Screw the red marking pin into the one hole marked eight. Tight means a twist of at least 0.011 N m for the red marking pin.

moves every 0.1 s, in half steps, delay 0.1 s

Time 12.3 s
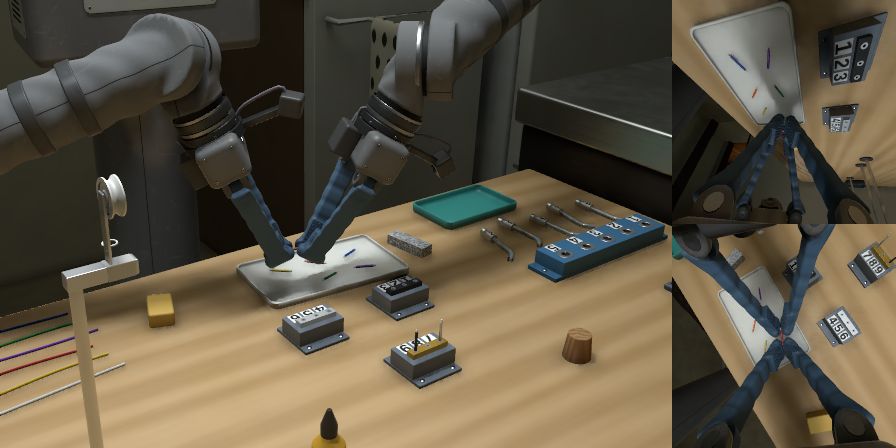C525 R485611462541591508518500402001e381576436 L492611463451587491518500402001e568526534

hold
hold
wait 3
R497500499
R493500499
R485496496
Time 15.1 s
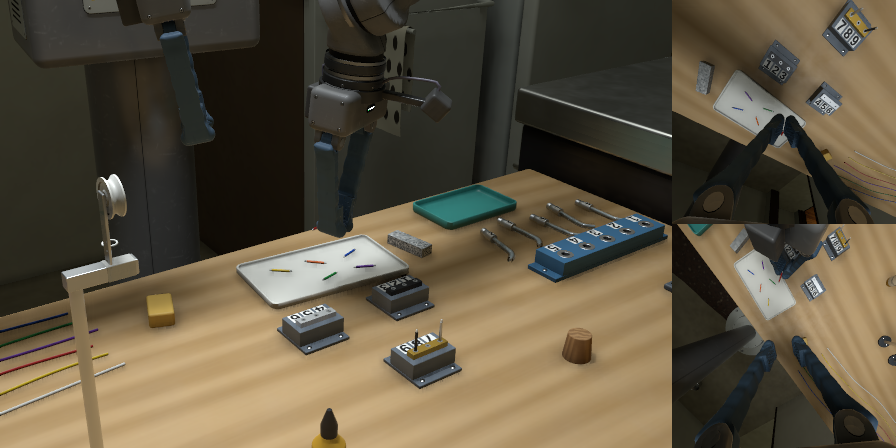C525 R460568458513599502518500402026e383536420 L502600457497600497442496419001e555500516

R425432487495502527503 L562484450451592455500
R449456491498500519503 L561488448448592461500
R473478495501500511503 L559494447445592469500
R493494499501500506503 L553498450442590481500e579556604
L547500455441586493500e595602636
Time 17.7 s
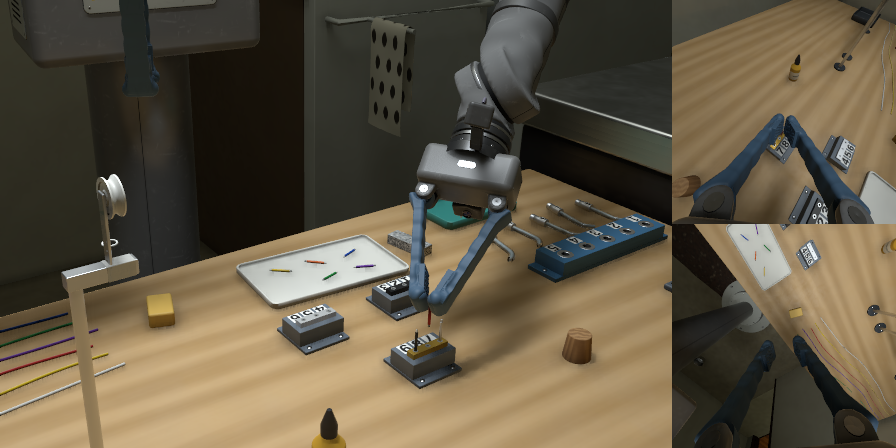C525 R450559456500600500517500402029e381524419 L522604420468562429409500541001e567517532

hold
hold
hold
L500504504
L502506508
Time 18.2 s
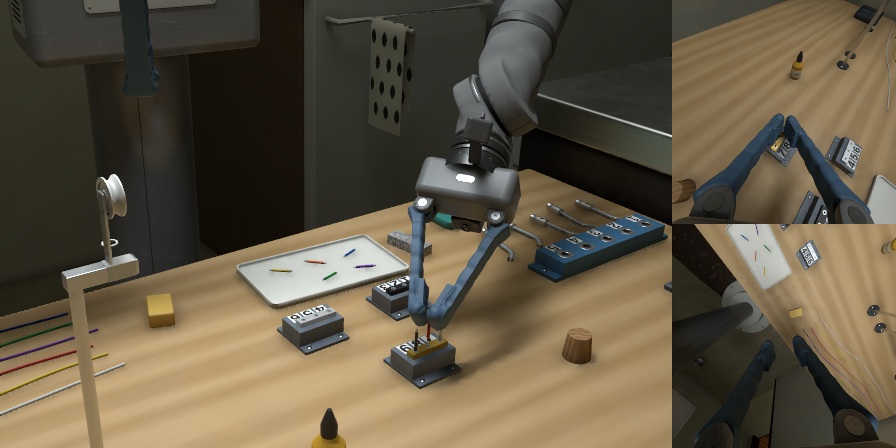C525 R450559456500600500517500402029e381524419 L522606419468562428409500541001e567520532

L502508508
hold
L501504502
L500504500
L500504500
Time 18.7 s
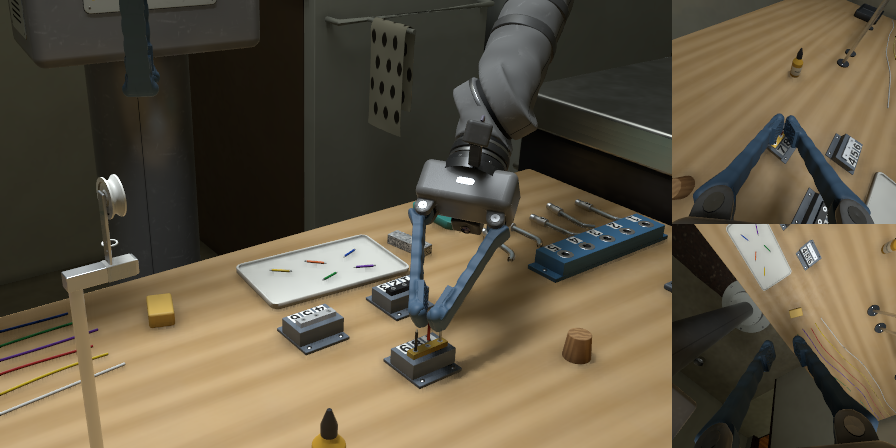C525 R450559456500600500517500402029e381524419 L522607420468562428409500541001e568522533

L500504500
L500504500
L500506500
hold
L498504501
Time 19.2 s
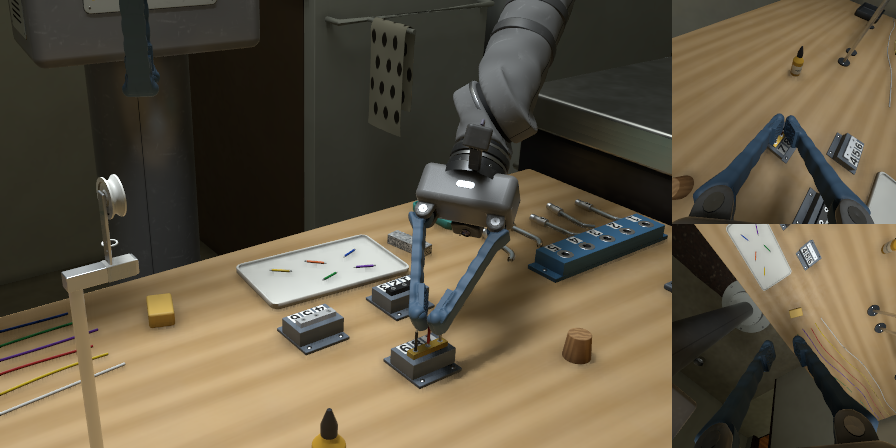C525 R450559456500600500517500402029e381524419 L522608420468562428409500541001e568523533

L498502501500502500500
L498502501500504500500
L498502501501506502500
L500502500502506499500
L500504500502506499500
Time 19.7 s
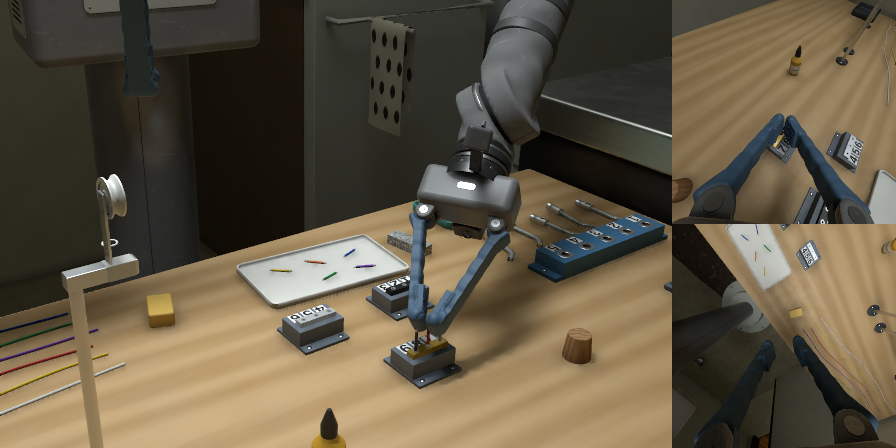C525 R450559456500600500517500402029e381524419 L522608420465561429410500544001e566517529

L500502500502508499500
L500502500500510500500
L500502500500510500500e475466467
L500502500500512500500e486484480
L500502500502514499500e492494488
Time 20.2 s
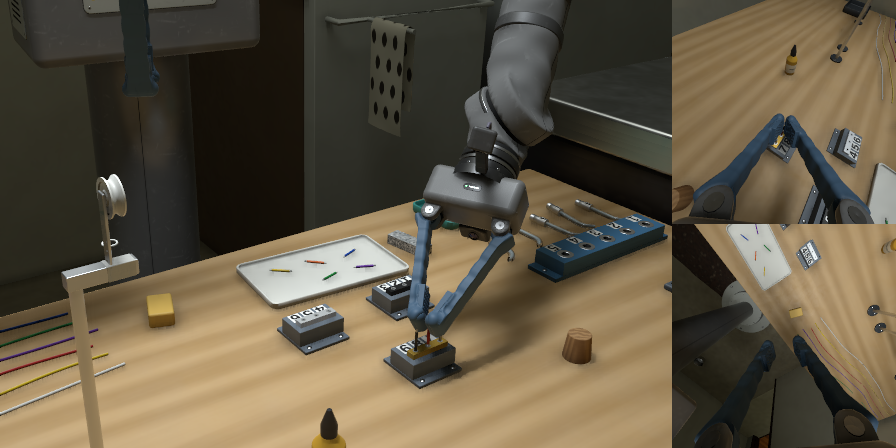C525 R450559456500600500517500402029e381524419 L522608420461561431413500549001e562509523

L498502501502516499500e494500492
L498502501502516499500e497504493
L498502501500516500500e497506493
L498502501500516500500e497506493
L498502501500516500500e496506491
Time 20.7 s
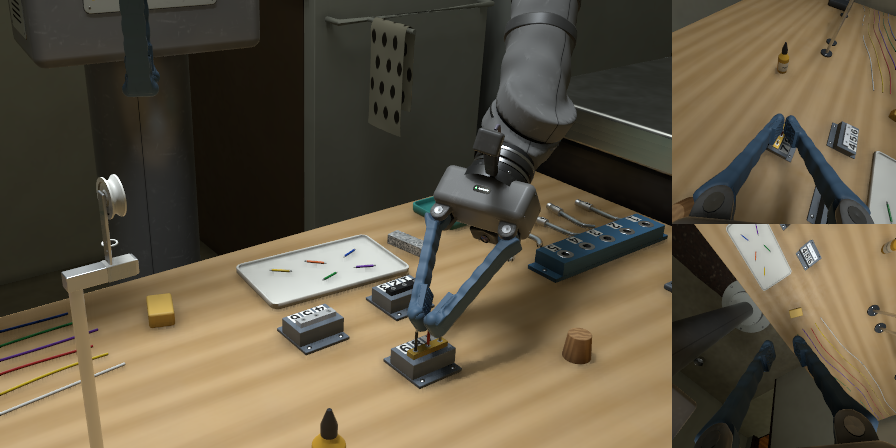C525 R450559456500600500517500402029e381524419 L522608420454562437419500559001e560509520

L499502503500516500500e496506491
L499502503500512500500e497506495
hold
hold
hold
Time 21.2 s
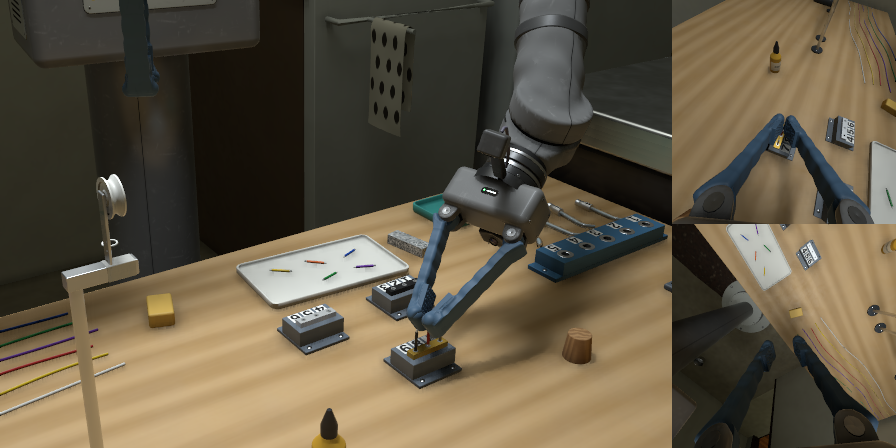C525 R450559456500600500517500402029e381524419 L521608421448562441425500566001e559510519

hold
L500500500
hold
L500498500
hold
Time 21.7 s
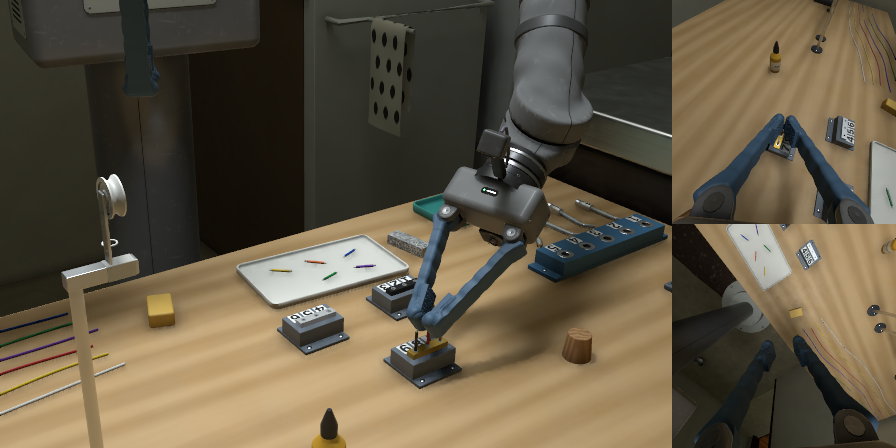C525 R450559456500600500517500402029e381524419 L521608421448562441425500566001e559510519

L500496500
hold
hold
L500498500500500500510
L500498500500500500503
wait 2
L500496500
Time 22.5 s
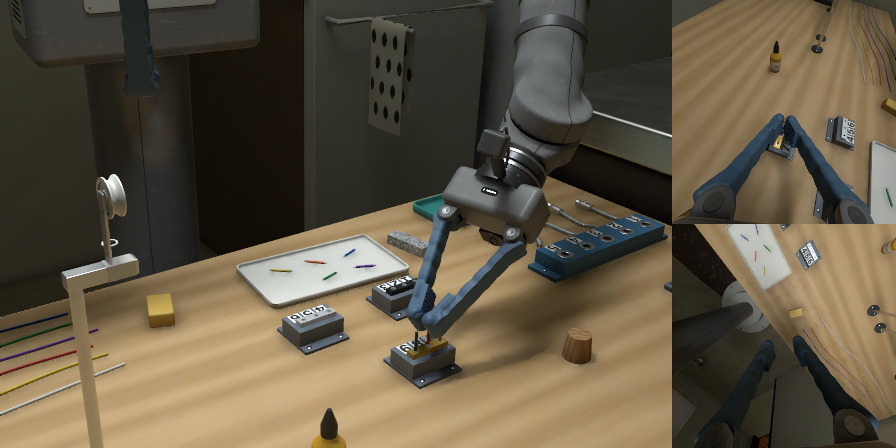C525 R450559456500600500517500402029e381524419 L521608421448562441425500566015e559509519

L501494502
L503486501
L502478499500498500500
L501478497500484500500
L501484497502468499500
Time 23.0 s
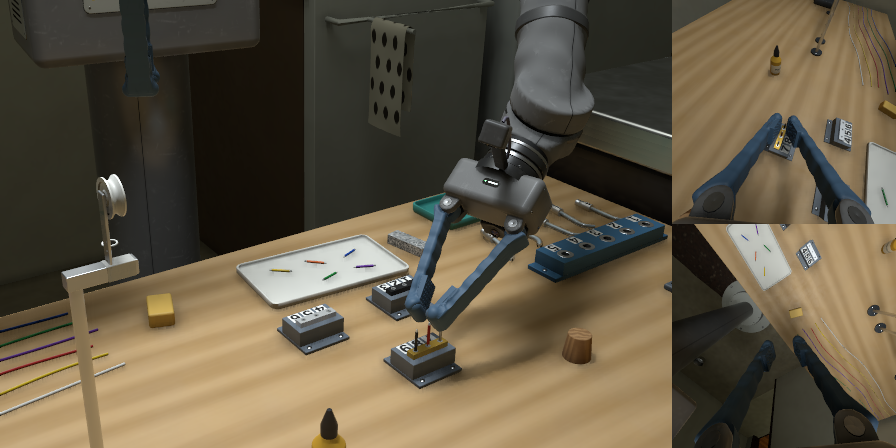C525 R450559456500600500517500402029e381524419 L522605420450562440423500564008e559507520

L503486496502452499503
L504488498504444498503
L504490500505438497503e549590574
L508488503509436496492e536592556
L512486503526444490500e502524499
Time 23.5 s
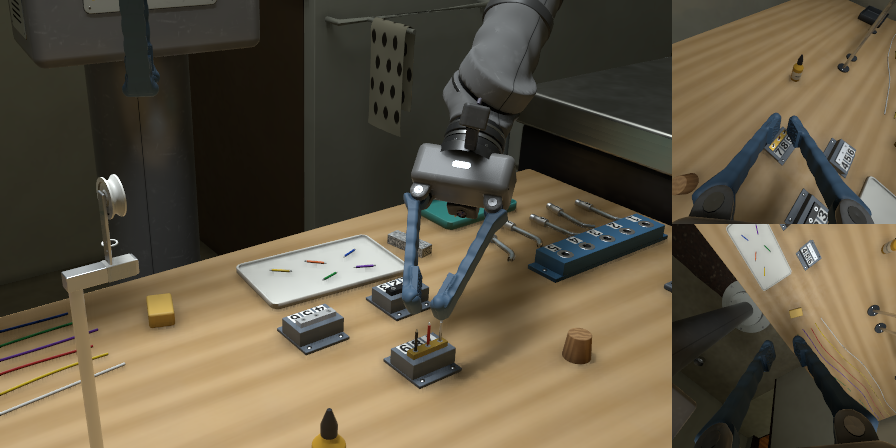C525 R450559456500600500517500402029e381524419 L522603420478565427404499529011e567517532

L515486504543454484500
L511496504559462480500
L513508509566464481500
L512512510568464480500
L510514511566466481500
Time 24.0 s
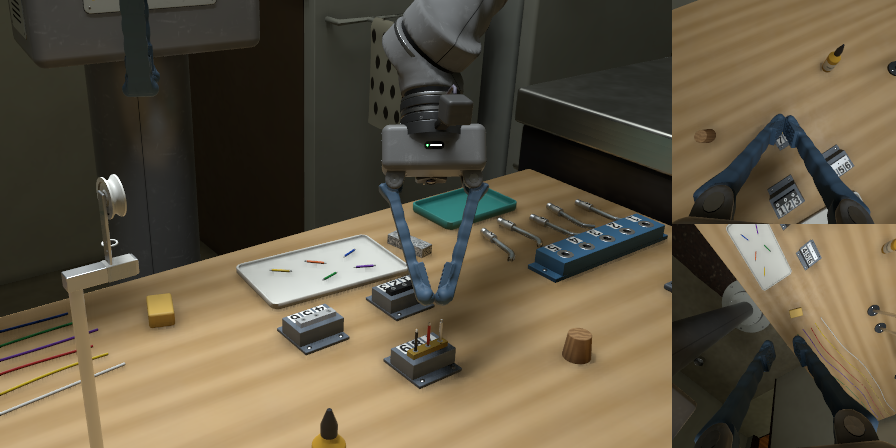C525 R450559456500600500517500402029e381524419 L525602421506589455400507500000e555503515

L504514509562468481500
L503514507558470483500
L503510505552472484500e405524415
L500508504545476487500e417536429
L498512505530484492500
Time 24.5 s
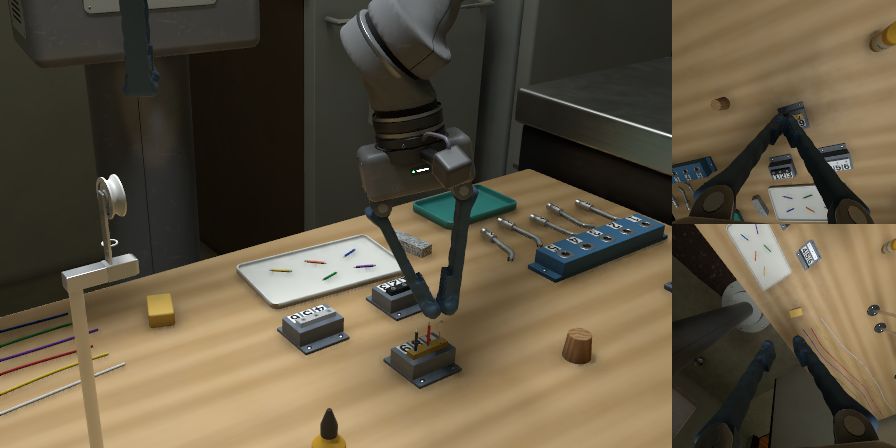C525 R450559456500600500517500402029e381523419 L526605423522598497403521485000e535504496

L499514503515492495500
hold
hold
hold
hold
L500508500
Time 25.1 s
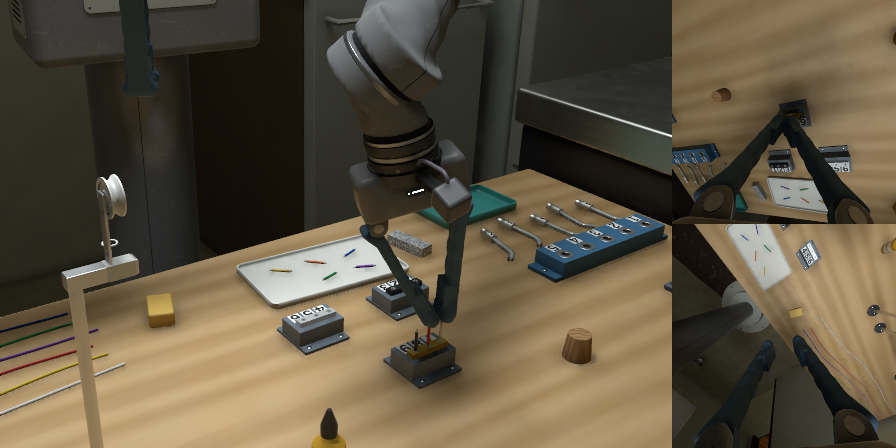C525 R450559456500600500517500402029e381524419 L525607423524597504404524483000e531507492

L500512500500504500500
L499512498500522500500
L501510497500546500500
L500510496500570500500
L500508496500586500500
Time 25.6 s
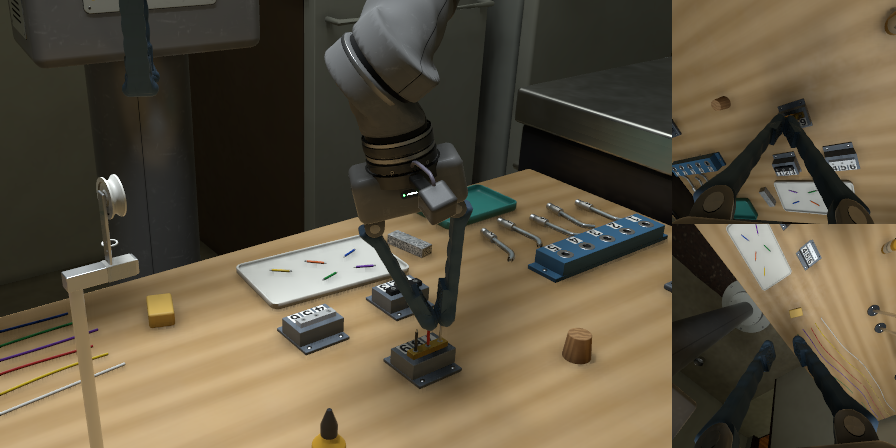C525 R450559456500600500517500402029e381524419 L525608423524597500403524498000e532507493

L497508495501600502500
L497508495500612500500
L497508493500622500500
L493508495500630500500
L493508495500636500500
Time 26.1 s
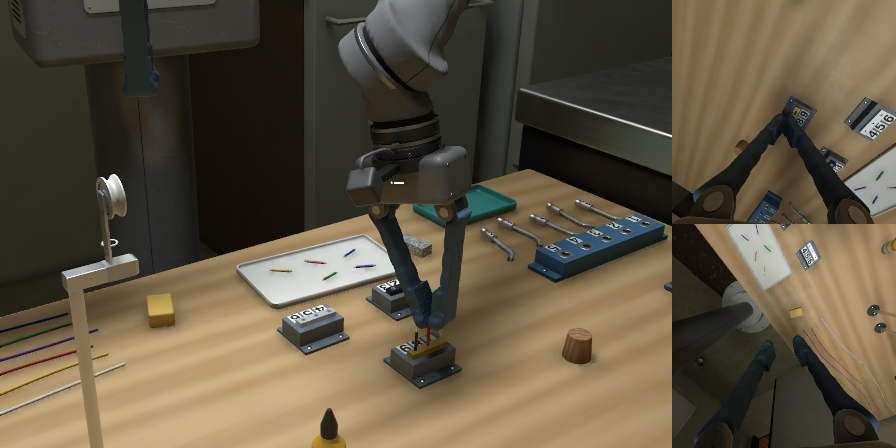C525 R450559456500600500517500402029e381524419 L525608421516597482436524573000e542504501

L492508497500638500500
L490508498500636500500
L491508500500632500500
L492508502501628502500
L493508503501622502500
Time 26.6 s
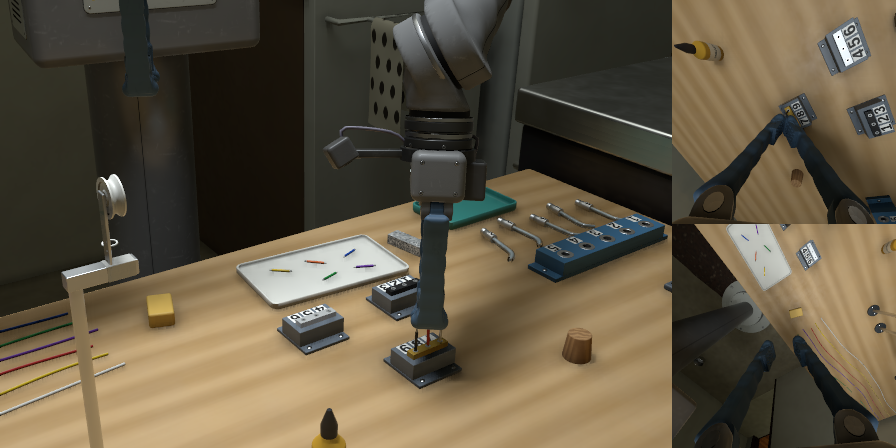C525 R450559456500600500517500402029e381524419 L523608421494597477525524594000e550509507

L494508505501614502500
L494508505500606500500
L494508505500594500500
L495508504501580502500
L497508504501554502500
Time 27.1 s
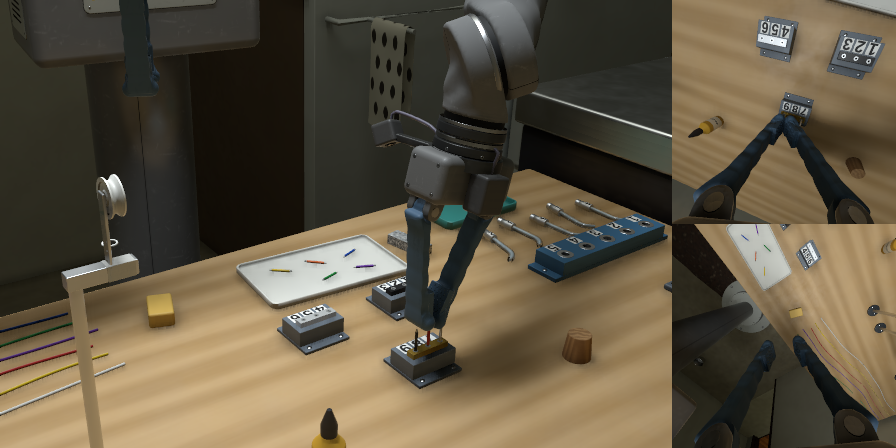C525 R450559456500600500517500402029e381524419 L522608422480597487582524551000e550515506

hold
hold
hold
hold
L498500501
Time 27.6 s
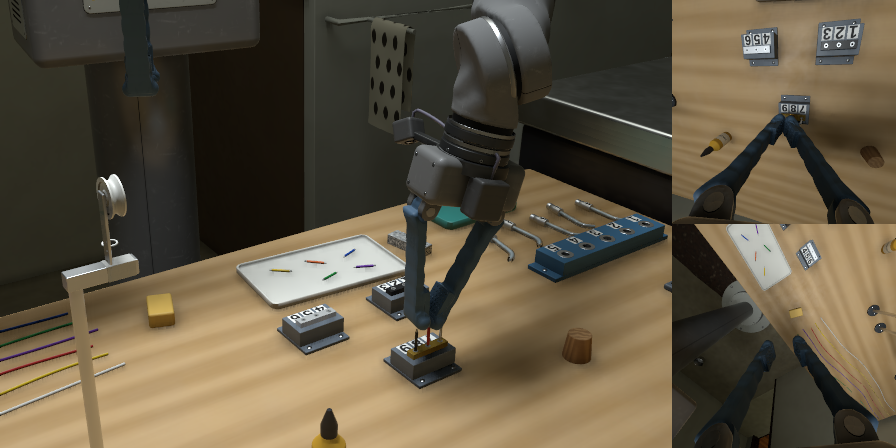C525 R450559456500600500517500402029e381524419 L521608422478597490588524541000e549516506

L500494500500494500500
L502490499500468500500
L503490496500438500500
L505494496500410500500
L505496496500394500500e505464511
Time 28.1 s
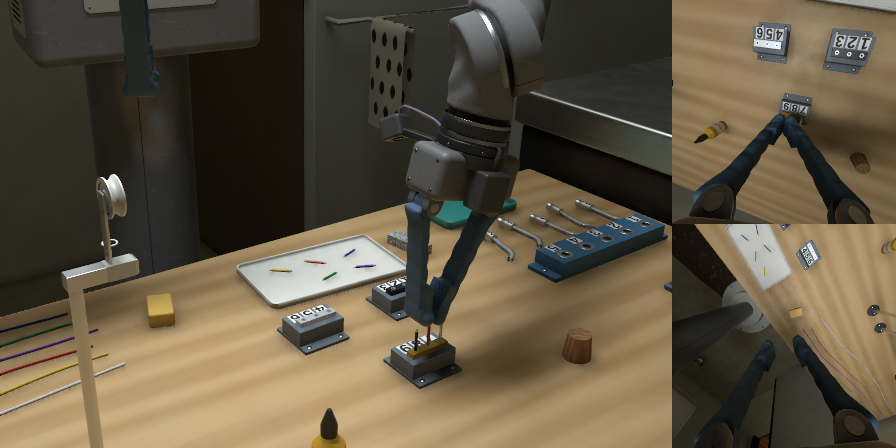C525 R450559456500600500517500402029e381524419 L522606421482597484572524565000e551513508

L508498494500382500500e495458504
L509498496498376501500e487460495
L508500498498370501500e487478491
L509498500500364500500e480486481
L508500503500360500500
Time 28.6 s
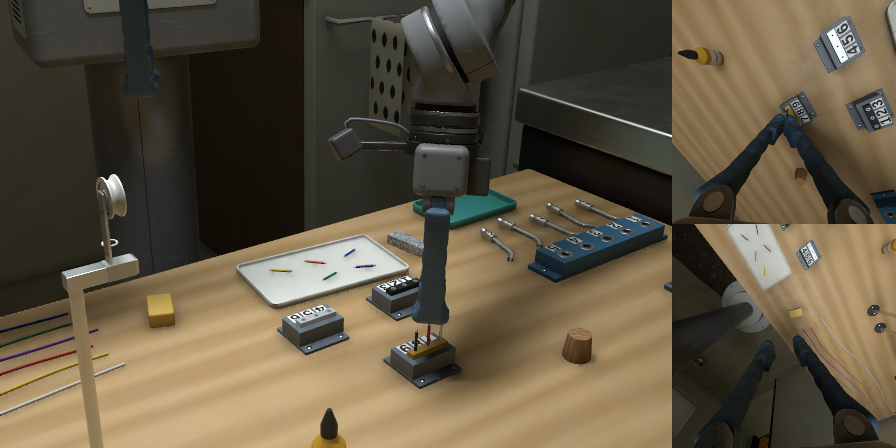C525 R450559456500600500517500402029e381524419 L523606421501597476493524597000e549507507

L510500502500358500500
L509500505499360498500
L509498505499364498500
L505498506499370498500
L504500509499376498500
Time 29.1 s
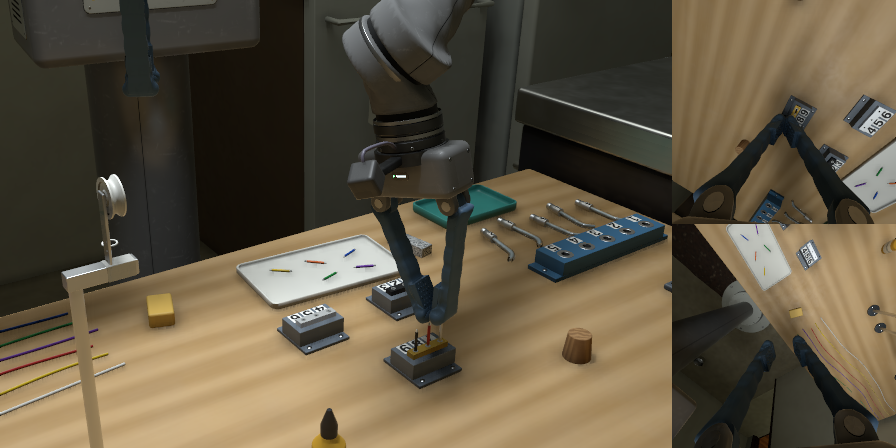C525 R450559456500600500517500402029e381524419 L525606422521597489414524545000e540506499

L502504508500386500500
L500508509500400500500
L498512505502430499500
L499516503502466499500
L498514501500508500500
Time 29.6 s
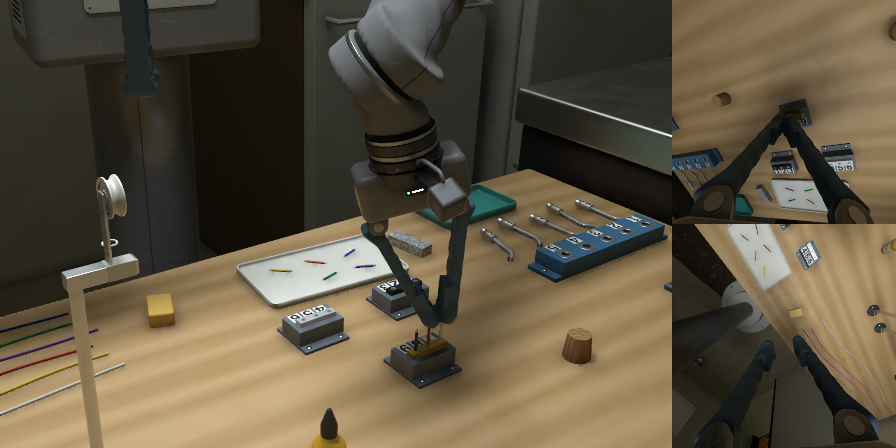C525 R450559456500600500517500402029e381524419 L525608423524597504404524484000e533510493

L499510498500540500500
L501510497500568500500
L500508496500586500500
L499508494500602500500
L497508495500612500500
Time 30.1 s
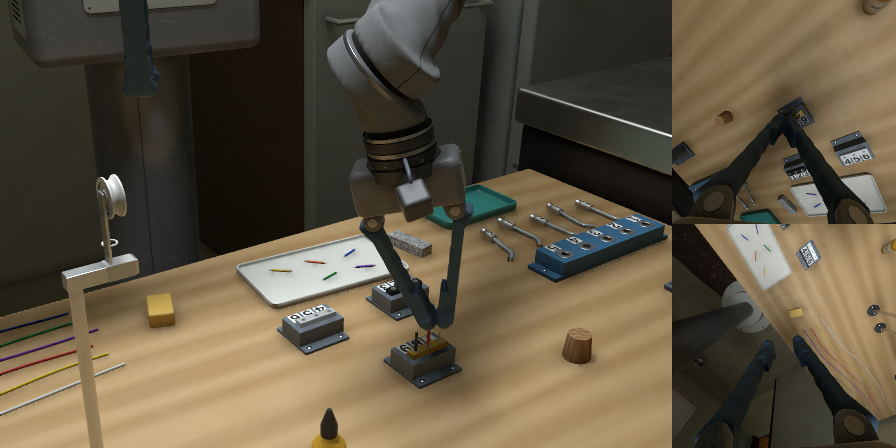C525 R450559456500600500517500402029e381524419 L525608422523597493407524528000e538508496

L495508494500622500500
L495508494500630500500
L493510495500636500500
L492508497500640500500
L488508499500640500500
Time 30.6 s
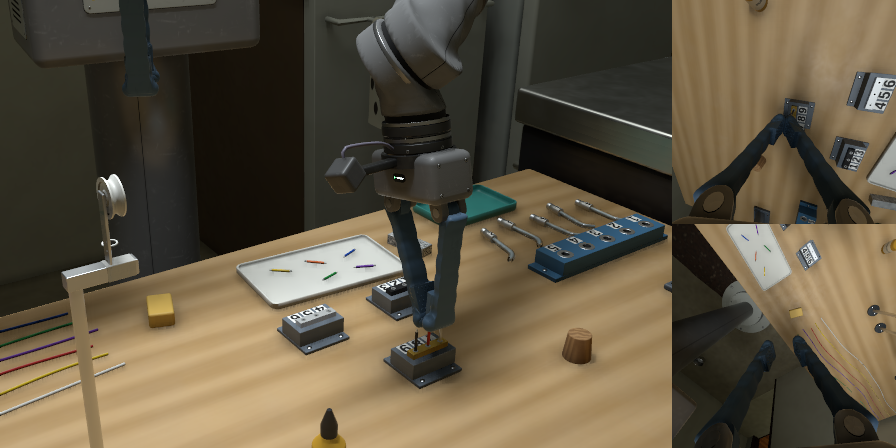C525 R450559456500600500517500402029e381524419 L524608421508597478467524591000e547508505

L489508501500638500500
L490508503501632502500
L493508503499628503500
L493508503499618503500
L494508505498608501500
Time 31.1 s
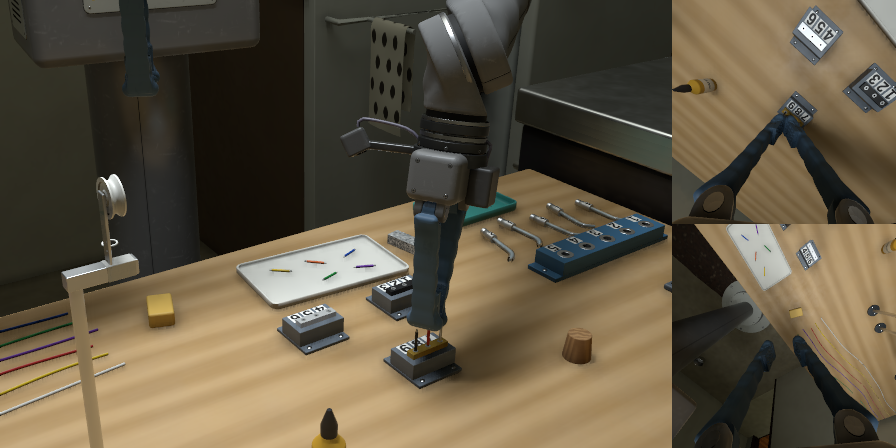C525 R450559456500600500517500402029e381524419 L522608421486597480555524580000e552513508

L494508505498594501500
L495508504500580500500
L497508504500554500500
L499508503500530500500
L499508503
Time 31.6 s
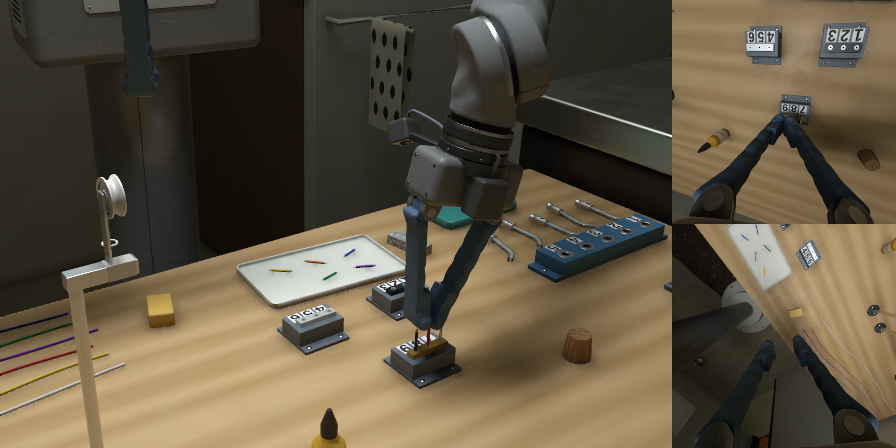C525 R450559456500600500517500402029e381524419 L521608422478597489587524543000e550517506

hold
hold
hold
L500500500
L500494500500496500500
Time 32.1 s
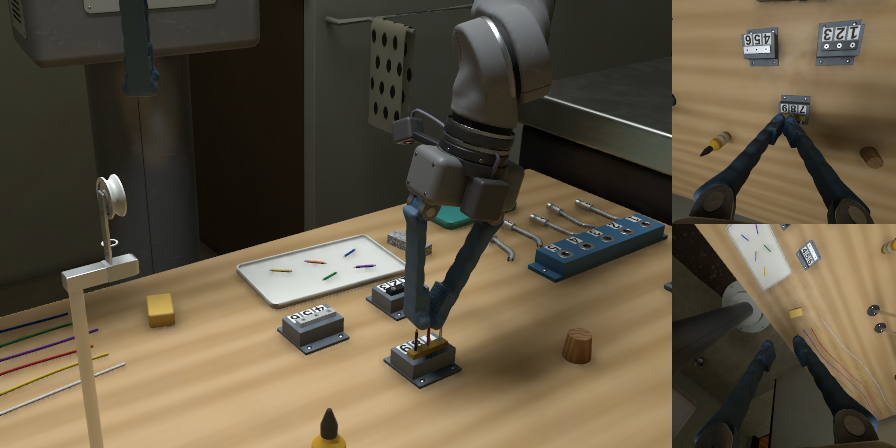C525 R450559456500600500517500402029e381524419 L521608422478597490588524542000e550517506

L501490497500470500500
L502490495500438500500
L505492496500410500500e511470517
L506496495500394500500
L507498497500384500500
